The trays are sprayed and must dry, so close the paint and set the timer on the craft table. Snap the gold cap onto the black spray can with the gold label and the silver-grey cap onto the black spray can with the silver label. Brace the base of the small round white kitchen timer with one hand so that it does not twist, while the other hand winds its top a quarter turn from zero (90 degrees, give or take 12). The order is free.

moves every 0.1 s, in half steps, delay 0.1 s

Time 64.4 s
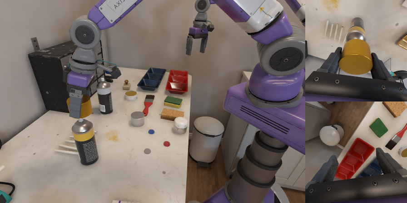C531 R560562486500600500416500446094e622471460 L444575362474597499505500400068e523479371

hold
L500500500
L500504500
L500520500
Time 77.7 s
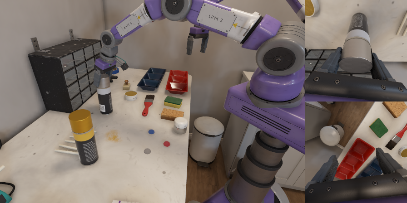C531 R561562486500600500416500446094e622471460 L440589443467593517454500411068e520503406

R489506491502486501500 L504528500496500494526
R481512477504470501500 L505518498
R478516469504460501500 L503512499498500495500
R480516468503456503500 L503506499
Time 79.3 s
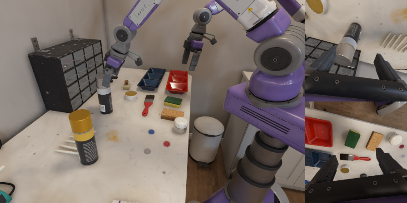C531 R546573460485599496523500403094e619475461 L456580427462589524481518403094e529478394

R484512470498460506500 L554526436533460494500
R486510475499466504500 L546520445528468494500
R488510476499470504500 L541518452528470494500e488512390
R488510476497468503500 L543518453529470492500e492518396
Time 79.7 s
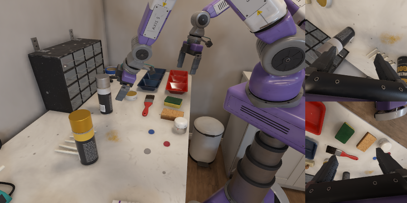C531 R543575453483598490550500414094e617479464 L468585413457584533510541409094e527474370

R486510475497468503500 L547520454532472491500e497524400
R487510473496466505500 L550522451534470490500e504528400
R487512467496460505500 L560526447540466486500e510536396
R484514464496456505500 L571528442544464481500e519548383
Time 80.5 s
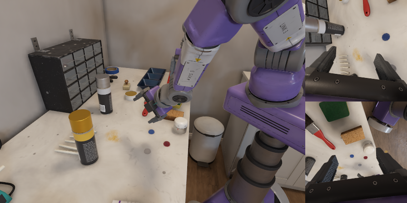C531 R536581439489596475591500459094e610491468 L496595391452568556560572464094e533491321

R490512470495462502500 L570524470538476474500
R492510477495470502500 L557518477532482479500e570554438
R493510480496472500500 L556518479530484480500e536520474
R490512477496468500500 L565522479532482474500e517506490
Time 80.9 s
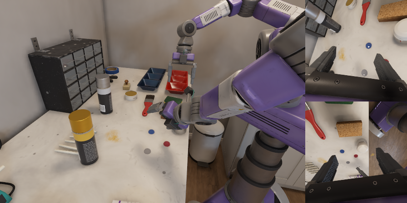C531 R534583433495595469599500485094e605499467 L510599385453559566576565497094e551508299

R488514471496464500500 L574522476539482468500e512508492
R489516468496460500500 L584524473543482463500e513516490
R490516466496456500500 L592528475545482458500e506528491
R491520468494454498500 L595532484547484454500e485544500
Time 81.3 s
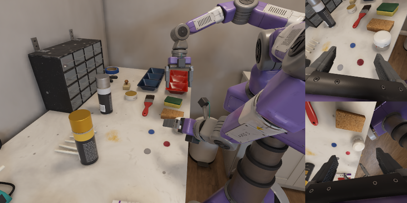C531 R532586427505594466599500515094e599506464 L528605379456549575588541525094e555511296

R491518468494454498500 L595538495545486451500e464560509
R493522469494454498500 L572544520535490460500e449580520
R494524467494454498500 L532546554520494478500e433590538
R497532469496462499500 L503542568508498490500e438578542
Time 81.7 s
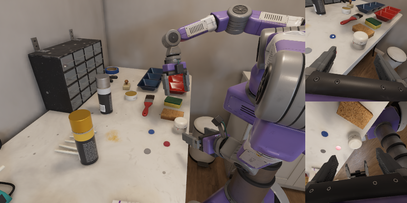C531 R530590420519592466587500548094e591516455 L545613381462538584591503540094e549524298

R499540470496474499500 L488532562
R504538474498486499500 L486516540
R507536481 L493506517
R506524491
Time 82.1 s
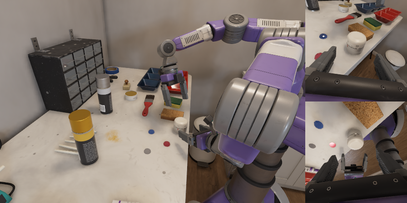C531 R531599414526591468578500563094e586524446 L543619392462537585591500541094e540537305

R503510499
R500502500
hold
hold
L491510518500500500488
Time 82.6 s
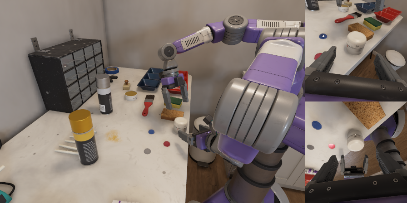C531 R531601413526591468578500563094e586525446 L543619392462537585591500541094e540537305

L481520536
L479526547
L478530549
L478526543
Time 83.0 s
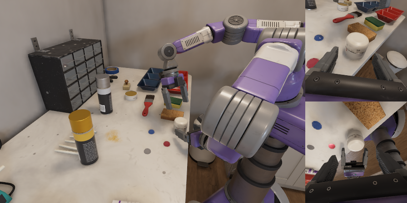C531 R531601413526591468578500563094e586525446 L539623400462537585591500541082e537543308

L482520534
L488514525
L493510519
hold
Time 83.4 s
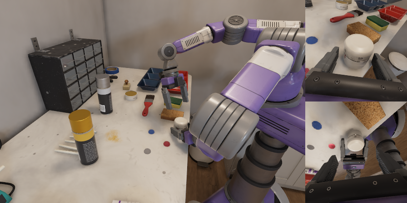C531 R531601413526591468578500563094e586525446 L535627407462537585591500541082e534549313

L499500502
hold
L500500500
R501504498500500500482 L500500500500500500475
R506524491
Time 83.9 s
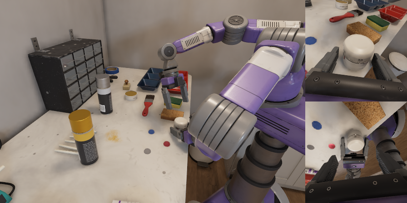C531 R531601413526591468578500563094e586525446 L535628408462537585591500541082e534550314

R513546484
R517558479
R517558479
R514548482
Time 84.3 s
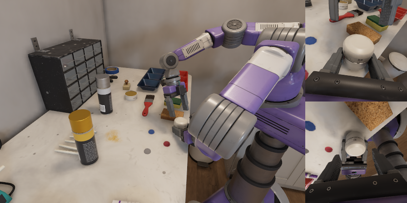C531 R534611409526591468578500563076e586529446 L535628408462537585591500541061e534550314

R510534487
R506526490
R505518493
R503510497
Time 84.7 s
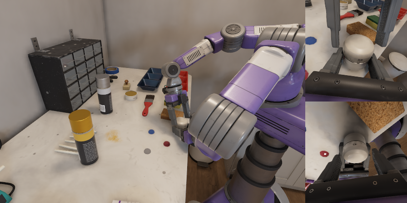C531 R536618407526591468578500563076e586533445 L535628408462537585591500541061e534550314

hold
hold
hold
R500500500500500500481
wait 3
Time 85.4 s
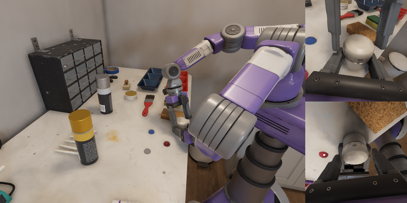C531 R537619406526591468578500563076e586534445 L535628408462537585591500541061e534550314

hold
hold
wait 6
R500500500500504500500
R500500500500512500500
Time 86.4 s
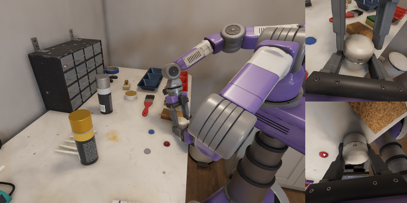C531 R536619406525591468578500562061e586534445 L535628408462537585591500541061e534550314

R500500500500522500500
R500500500500528500500
R500500500500532500500
R500500500500534500500e512490529
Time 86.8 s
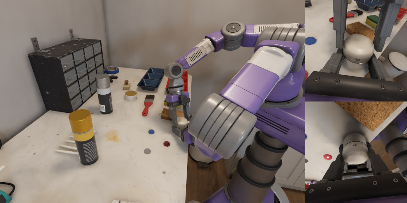C531 R536619406519591464588500548061e588532449 L535628408462537585591500540061e533550314

R499500502500536500500
R499500502498536499500
R499500502498534499500
R500500500501534498500
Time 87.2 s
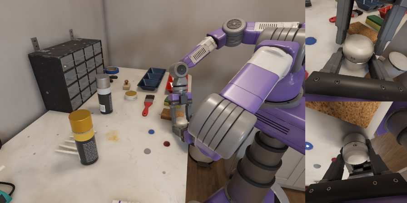C531 R536619406509591460597500523061e590529454 L535628408462537585591500540061e533550314

R499500502501536498500
R499498502500536500500
R499498502500534500500
R499498502500534500500
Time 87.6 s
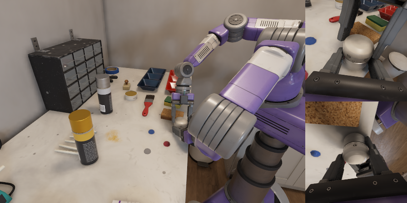C531 R536619406498591459600500496061e592524458 L535628408463537585592500540061e533550314

R498498499501534498500
R500498500501534498500
R499498502500534500500
R499498502500534500500
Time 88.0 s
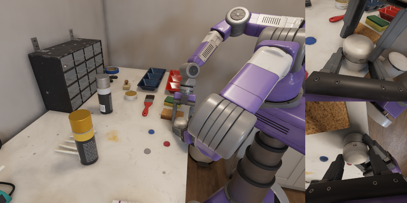C531 R536619406488591461595500470061e593518458 L535628408463537585592500540061e533550314

R499498502501534498500
R500500500501536498500
R500500500500536500500
R500500500500534500500
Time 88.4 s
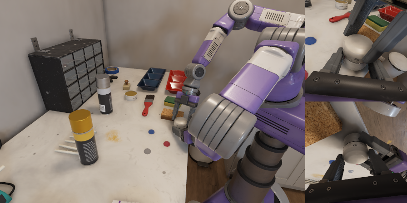C531 R535619406478591465584500445061e591511453 L535628408462537585591500540061e533550314

R499500502501534498500
R499500502501534498500
R499498502501530498500
R499498502502524501500
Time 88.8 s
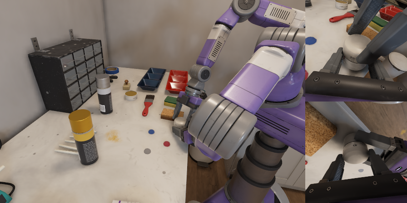C531 R535619406470591472567500426061e589503443 L535628408462537585591500541061e534550314

R500498500502516501500
hold
L500500500498500499500
R499500502500500500500
